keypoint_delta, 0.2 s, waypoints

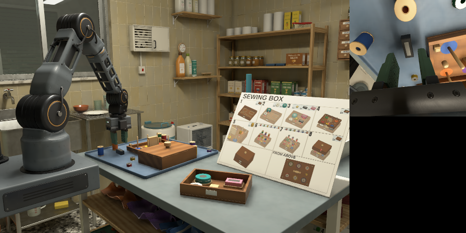R -245 317 1268, 0 100 0, 80 0 60, 35. Base. Camera 381, 0 17 99, 100 2 0

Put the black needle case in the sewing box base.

R500510501 B500500500
